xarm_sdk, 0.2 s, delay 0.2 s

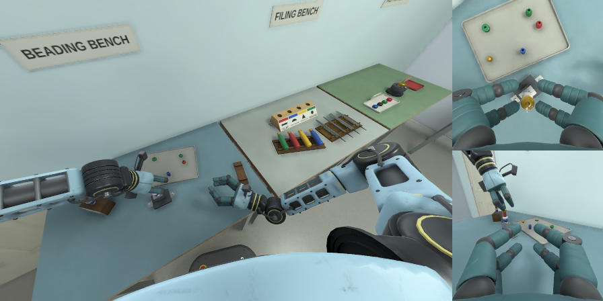R 360 -24 98, 56 83 0, 83 -56 -1, 18, tips 19 -17 132, 19 17 131, -19 17 131, -19 -17 131. L 415 188 106, 35 -15 -93, -39 -92 0, 23, tips 19 19 109, 19 -19 109, -19 -19 109, -19 19 109. Base. Camera 126 -16 616, 59 -13 -79, -21 -98 0
right.set_servo_cartesian([359.7, -23.5, 97.5, -63.1, -89.6, -60.8])
right.set_gripper_position(140)
right.move_thumb(18.6, -17.3, 131.6)
right.move_index(18.6, 17.4, 130.7)
right.move_middle(-18.6, 17.4, 131.1)
right.move_ring(-18.6, -17.3, 131.2)
left.set_servo_cartesian([415.0, 188.5, 106.1, -179.8, -22.3, -23.1])
left.set_gripper_position(172)
left.move_thumb(18.6, 19.5, 109.1)
left.move_index(18.6, -19.4, 109.3)
left.move_middle(-18.6, -19.2, 109.2)
left.move_ring(-18.6, 19.2, 109.2)
base.move(0.0, 0.0, 0.0)

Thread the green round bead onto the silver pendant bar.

right.set_servo_cartesian([359.6, -23.7, 97.6, -61.3, -89.6, -62.6])
right.set_gripper_position(145)
right.move_thumb(18.6, -17.9, 131.6)
right.move_index(18.6, 17.5, 130.7)
right.move_middle(-18.6, 17.5, 131.1)
right.move_ring(-18.6, -17.3, 131.1)
left.set_servo_cartesian([443.9, 175.8, 133.4, -179.7, -22.6, -22.8])
left.set_gripper_position(176)
left.move_thumb(18.6, 19.4, 109.0)
left.move_index(18.6, -19.1, 109.1)
left.move_middle(-18.6, -19.1, 109.3)
left.move_ring(-18.6, 19.4, 109.2)
base.move(0.0, -0.1, 0.0)
